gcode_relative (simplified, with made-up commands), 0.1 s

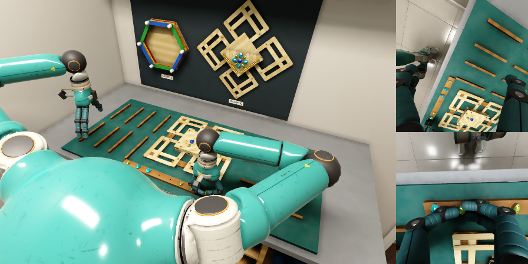R 362 -129 826, -1 -1 -100, 5 100 -1, 4, tips 0 -13 130, 12 7 130, -12 10 131. L 392 337 982, 1 0 -100, 94 33 1, 126, tips 0 88 138, 12 -86 139, -12 -87 139. Base. Camera -162 -289 1507, 75 28 -60, 36 -93 2

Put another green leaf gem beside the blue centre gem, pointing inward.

T1 G91 G1 X0.0 Y0.0 Z5.7 A0.0 B0.0 C0.5 S0.2
